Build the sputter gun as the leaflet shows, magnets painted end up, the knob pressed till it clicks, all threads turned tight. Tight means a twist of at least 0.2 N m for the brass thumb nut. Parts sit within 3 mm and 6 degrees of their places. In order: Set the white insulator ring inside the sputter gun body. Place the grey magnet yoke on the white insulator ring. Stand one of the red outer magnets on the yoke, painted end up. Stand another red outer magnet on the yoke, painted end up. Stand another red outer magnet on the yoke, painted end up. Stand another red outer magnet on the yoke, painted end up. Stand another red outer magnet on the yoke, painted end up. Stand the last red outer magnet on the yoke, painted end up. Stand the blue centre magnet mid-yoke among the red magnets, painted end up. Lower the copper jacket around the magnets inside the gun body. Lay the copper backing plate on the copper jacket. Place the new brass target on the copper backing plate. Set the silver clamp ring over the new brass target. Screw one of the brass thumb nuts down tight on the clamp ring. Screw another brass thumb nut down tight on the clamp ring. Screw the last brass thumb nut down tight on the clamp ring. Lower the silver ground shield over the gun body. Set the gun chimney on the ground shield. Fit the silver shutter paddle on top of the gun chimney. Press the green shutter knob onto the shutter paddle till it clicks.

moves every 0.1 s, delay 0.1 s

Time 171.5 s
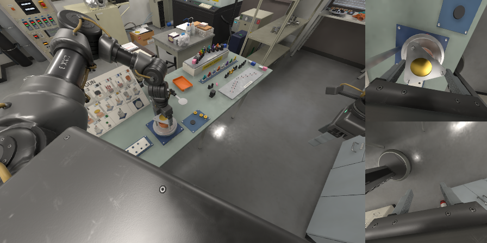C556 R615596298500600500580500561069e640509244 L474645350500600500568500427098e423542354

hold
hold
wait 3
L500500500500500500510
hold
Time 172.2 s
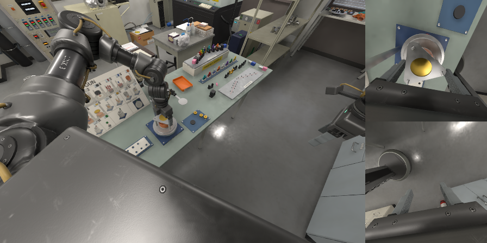C556 R615596298500600500580500561069e640509244 L474645350500600499568500427098e423542354

hold
hold
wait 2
L500490500
L501480500
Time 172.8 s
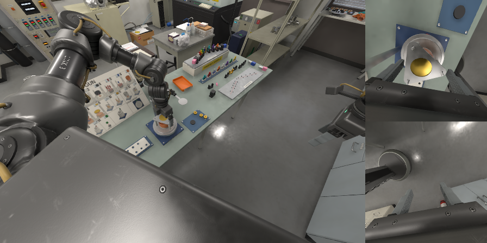C556 R615596298500600500580500561069e640509244 L474645350500600499568500427108e423542354

L504473502501499500500e501478497
L508472505500496500500
L515480510500484500500
L522492515500471500500
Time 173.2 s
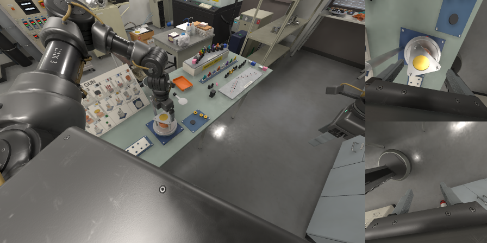C556 R615595298500600500580500561069e640509244 L476634352500600500572500430108e423535353

L531500522500462500500
L537504526500459500460
L538509526500459500460
L535514524500459500460e536515504
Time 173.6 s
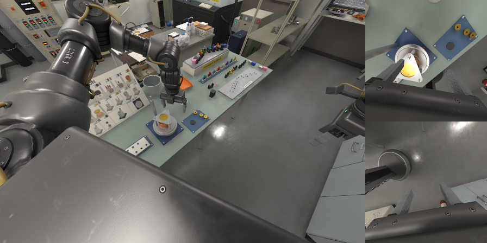C556 R615595298500600500580500561069e640509244 L489634361500600500598500478100e433536355

L528517519500458500460e529518503
L522518515501458500460e522519502
L521522516501458500500e523523501
L524526518501458500500e529527499
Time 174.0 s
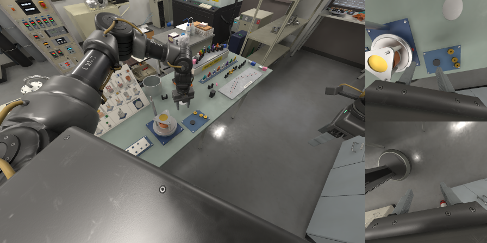C556 R615596298500600500580500561069e639509244 L499641368500600500595500531051e446544356

L526528518501459499500e530529498
L527529518501459499500
L527529519500458500500
L526527518500459500500
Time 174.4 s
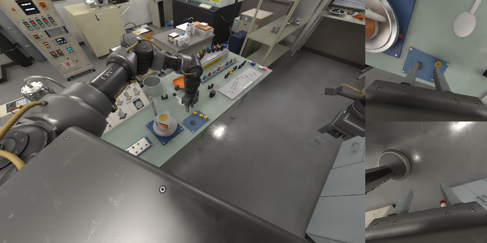C556 R615596298500600500580500561069e640510244 L511654377500600500554500584038e459556355

L522523515501462500500
L517520512501468500500
L511518509501481500500
L507516505501493499500
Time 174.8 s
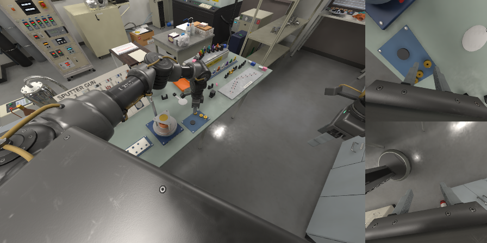C556 R615596298500600500580500561069e639510244 L519663383500600500510500600038e475568349

L503510502
L501504501
hold
hold
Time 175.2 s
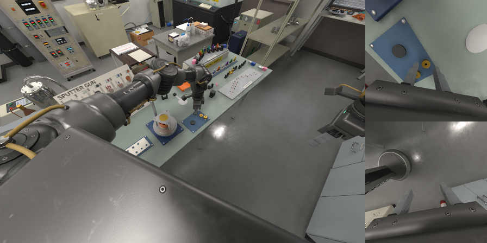C556 R615596298500600500580500561069e640510244 L521667384501600500503499600038e480572347

hold
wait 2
L499505500500506501500
L500510499499511501500
L500514499499509500500
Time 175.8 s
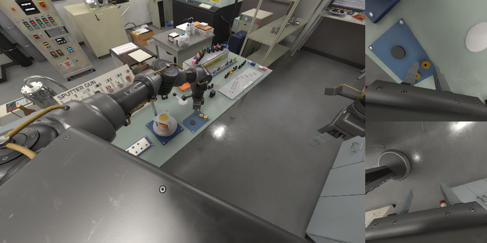C556 R615596298500600500580500561069e640510244 L521669384500600500509500600038e481572346

L501514500500504500500
L500510500
hold
hold
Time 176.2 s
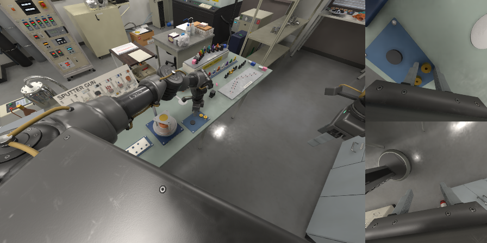C556 R615596298500600500580500561069e640510244 L521673384500600500515500599038e484576343

L499500500500500500478
hold
L500500499
hold
hold
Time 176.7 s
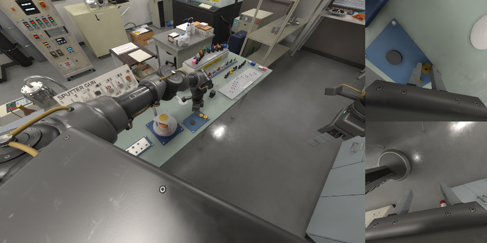C556 R615596298500600500580500561069e640510244 L521673384500600500515500599024e484576343

hold
hold
L500499500500500500490
hold
hold
L500500500
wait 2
L500491500
L499482500
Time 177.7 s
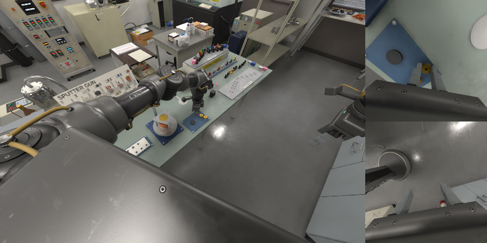C556 R615596298500600500580500561069e640510244 L521673384500600500515500599023e484576343

L497472499
L494467494
L488468487500498500500e464473518
L480473480500495500500
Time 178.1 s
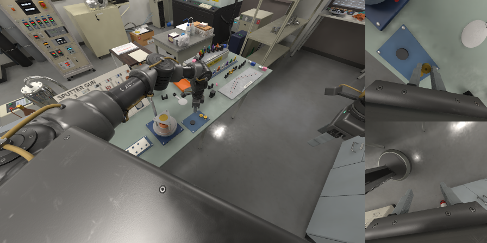C556 R615596298500600500580500561069e640510244 L520663383500600500515500599023e477568349

L472476473500494500500e450479515
L467477469499494499500e451477513
L463479465499494500500
L463479465499493500500e456482506
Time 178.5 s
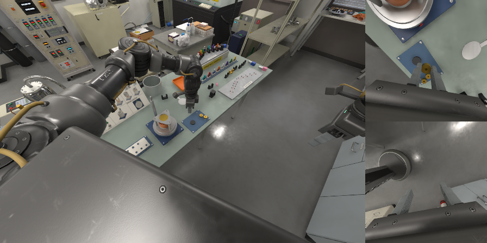C556 R615596298500600500580500561069e640509244 L508651371500600501507499600023e457558355

L464479465499493500500e460478503
Re500499499 L465479465499493500500e466474500
L465479465499493501500e467474499
L465480466498494501500e468481497
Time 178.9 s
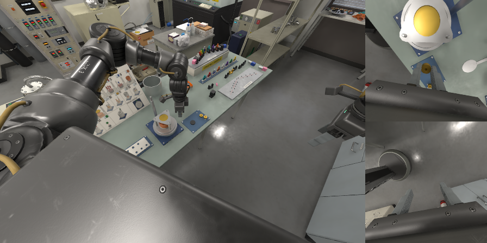C556 R615596298500600500580500561069e640509244 L493642356501600502497498600023e439549356

L469482471498494501500e473485496
L474487476499494501500
L483497484
L491505490
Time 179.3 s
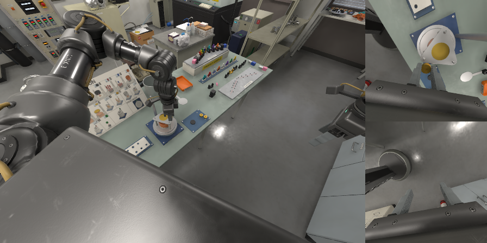C556 R615595298500600500580500561069e640509244 L483635346500600501489499599023e428542355

L496506495
hold
L500500500
hold
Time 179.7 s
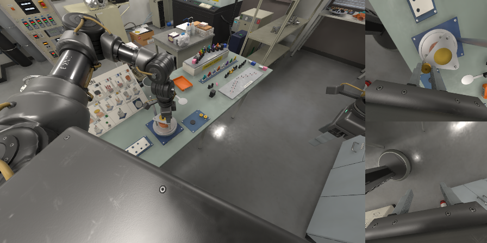C556 R615595298500600500580500561069e639509244 L480636343500600500488500599023e426543355

hold
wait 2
L500501500
L499503500
L499504500
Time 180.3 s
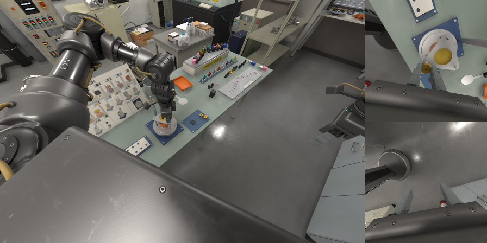C556 R615595298500600500580500561069e639509244 L480636343500600500488500599023e426543355

L499504500
L499505500
L500505500
L500504500
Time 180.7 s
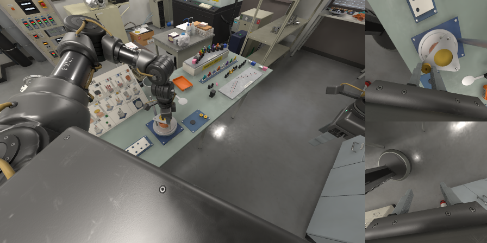C556 R615595298500600500580500561069e639509244 L480638343500600500488500599023e426545355

L499504500
L499504499
L499503500
L499502500
